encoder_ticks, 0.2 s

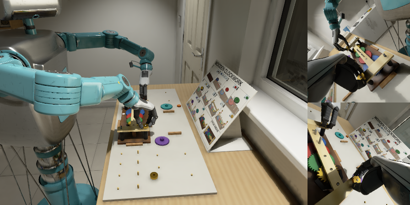R joints 104 44 -113 118 50 -52 69, 486 -132 93, -1 0 -100, 92 39 -1, 18, tips 12 31 124, 24 62 124, 7 65 125. L joints 93 42 -99 89 119 -55 -59, 488 137 93, 1 0 -100, 6 100 0, 18, tips 16 -31 124, 24 -63 125, 5 -64 125. Torso joints 322. Base. Camera 480 -863 564, 5 89 -45, 100 -6 -1
3229,2549,757,3393,2616,1456,2832,18,12,31,124,24,62,124,7,65,125,3106,2529,926,3062,3405,1417,1376,18,16,-31,124,24,-63,125,5,-64,125,322,0,0,2048

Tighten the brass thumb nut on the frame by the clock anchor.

3227,2545,762,3392,2613,1442,2850,3,18,58,112,22,53,121,6,50,118,3108,2528,925,3064,3405,1414,1377,3,14,-57,113,22,-51,121,5,-51,119,322,0,0,2048
